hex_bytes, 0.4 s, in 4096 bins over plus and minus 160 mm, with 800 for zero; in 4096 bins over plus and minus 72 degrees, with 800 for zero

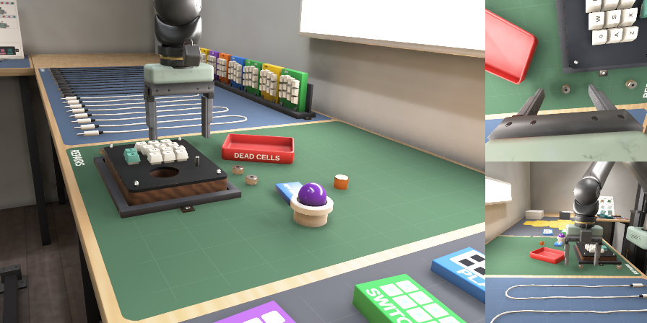R -105 210 734, 0 100 0, -90 0 -44, 88. Base. Camera 235, 1 34 94, 100 -3 0

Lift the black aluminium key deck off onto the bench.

90789B65B7FE801B57343800800800
